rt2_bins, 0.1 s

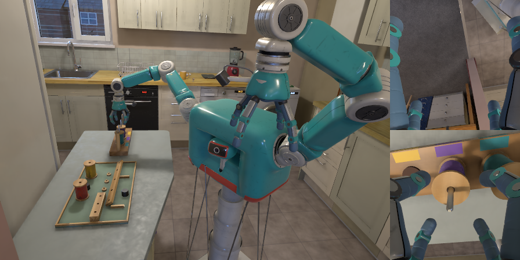R 216 -713 150, -1 0 -100, 99 10 -1, 71, tips 0 -42 123, 42 0 123, 0 42 123, -42 0 123. L 373 339 504, 0 0 -100, 0 -100 0, 126, tips 0 73 123, 73 0 123, 0 -73 123, -73 0 123. Base. Camera 783 601 703, -61 -69 -39, -76 64 5

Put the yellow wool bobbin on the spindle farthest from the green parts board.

0 138 137 138 128 128 129 110 128 128 128 128 128 128 128 128 128 128 128 128 128 128 128 128 128 128 0 128 128 128 128 128 128 128 128 128 128 128 128 128 128 128
